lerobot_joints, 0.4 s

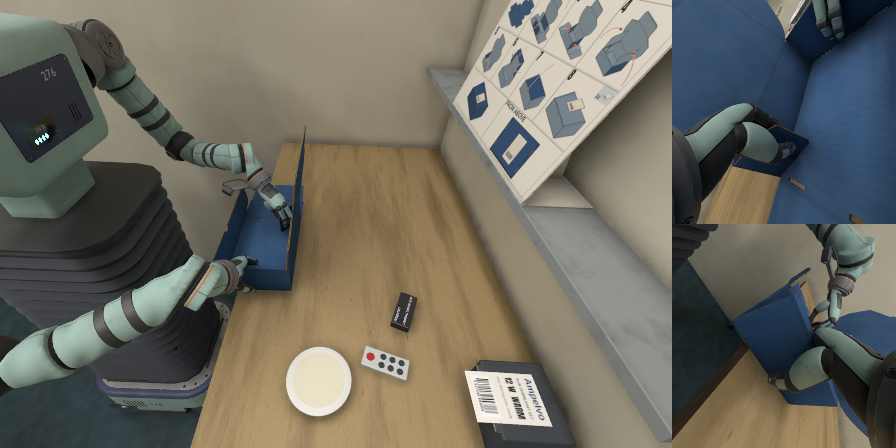R joints 19 32 -23 102 86 -76 -48, 439 -134 827, 33 9 -94, -1 100 9, 25, tips 13 27 105, 17 71 105, 3 60 106. L joints 18 16 -26 103 36 -67 10, 481 75 831, 27 -2 -96, -73 64 -22, 0, tips 14 -37 102, 17 -47 105, 4 -47 105. Torso joints 287. Base. Camera 619 -539 1405, 1 73 -68, 100 2 3
{"right_j1.pos": 19.1, "right_j2.pos": 31.7, "right_j3.pos": -22.8, "right_j4.pos": 101.8, "right_j5.pos": 85.5, "right_j6.pos": -75.7, "right_j7.pos": -47.6, "right_grip.pos": 32, "right_thumb_x.pos": 12.7, "right_thumb_y.pos": 27.1, "right_thumb_z.pos": 104.7, "right_index_x.pos": 17.4, "right_index_y.pos": 70.6, "right_index_z.pos": 105.3, "right_middle_x.pos": 3.4, "right_middle_y.pos": 59.8, "right_middle_z.pos": 105.5, "left_j1.pos": 17.6, "left_j2.pos": 15.6, "left_j3.pos": -25.7, "left_j4.pos": 103.5, "left_j5.pos": 35.9, "left_j6.pos": -66.5, "left_j7.pos": 9.7, "left_grip.pos": 0, "left_thumb_x.pos": 13.7, "left_thumb_y.pos": -37.5, "left_thumb_z.pos": 102.4, "left_index_x.pos": 16.8, "left_index_y.pos": -46.6, "left_index_z.pos": 104.6, "left_middle_x.pos": 3.7, "left_middle_y.pos": -47.3, "left_middle_z.pos": 104.7, "t1.pos": 287.2, "forward.pos": 0.0, "left.pos": 0.0, "turn_left.pos": 0.0}

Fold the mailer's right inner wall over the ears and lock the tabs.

{"right_j1.pos": 19.2, "right_j2.pos": 31.3, "right_j3.pos": -23.1, "right_j4.pos": 101.4, "right_j5.pos": 84.4, "right_j6.pos": -75.5, "right_j7.pos": -47.6, "right_grip.pos": 24, "right_thumb_x.pos": 12.7, "right_thumb_y.pos": 33.4, "right_thumb_z.pos": 104.7, "right_index_x.pos": 17.4, "right_index_y.pos": 70.6, "right_index_z.pos": 105.3, "right_middle_x.pos": 3.4, "right_middle_y.pos": 59.8, "right_middle_z.pos": 105.6, "left_j1.pos": 17.7, "left_j2.pos": 15.6, "left_j3.pos": -25.9, "left_j4.pos": 102.3, "left_j5.pos": 35.8, "left_j6.pos": -65.8, "left_j7.pos": 9.3, "left_grip.pos": 0, "left_thumb_x.pos": 18.1, "left_thumb_y.pos": -55.0, "left_thumb_z.pos": 93.9, "left_index_x.pos": 16.5, "left_index_y.pos": -26.7, "left_index_z.pos": 94.4, "left_middle_x.pos": 4.0, "left_middle_y.pos": -40.4, "left_middle_z.pos": 101.6, "t1.pos": 286.6, "forward.pos": -0.1, "left.pos": -0.2, "turn_left.pos": 0.0}
